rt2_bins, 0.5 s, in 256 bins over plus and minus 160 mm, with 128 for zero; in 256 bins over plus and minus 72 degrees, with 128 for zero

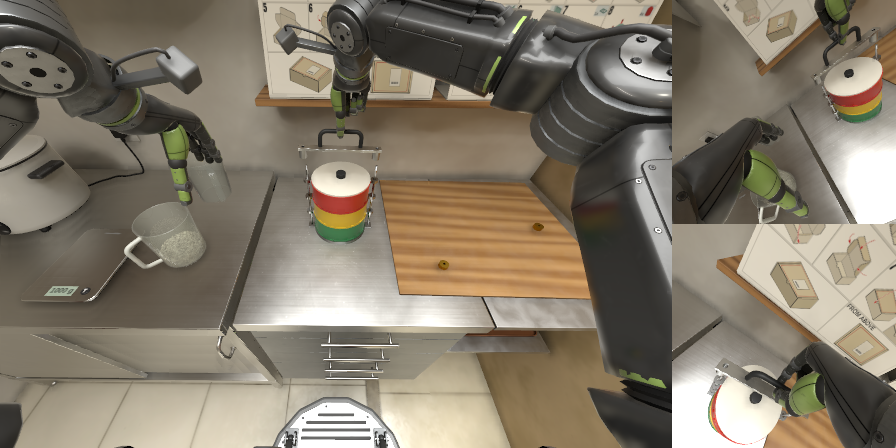R 622 -4 311, -1 2 -100, 100 -1 -2, 0, tips 16 36 124, 17 56 124, 6 45 63, -10 43 56, -22 42 51. L 432 231 317, 0 0 -100, -100 0 0, 96, tips 15 12 123, 21 -106 124, 4 -106 125, -13 -107 122, -28 -104 102. Base. Head 0 46. Camera 104 8 541, 69 0 -72, 0 -100 1

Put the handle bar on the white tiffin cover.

0 127 127 116 126 127 125 255 128 128 128 128 128 128 128 128 128 128 128 128 128 128 128 128 128 128 128 128 128 0 128 128 128 128 128 128 128 128 128 128 128 128 128 128 128 128 128 128 128 128
